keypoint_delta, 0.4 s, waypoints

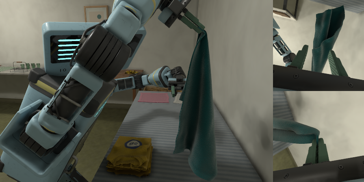R 194 -11 632, 78 62 -13, 61 -79 -9, 3. L 204 284 879, -14 26 -95, 99 -1 -15, 50. Base. Camera 1388, 0 29 96, 100 1 0

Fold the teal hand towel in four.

R500500500503496500497503500 B500500500
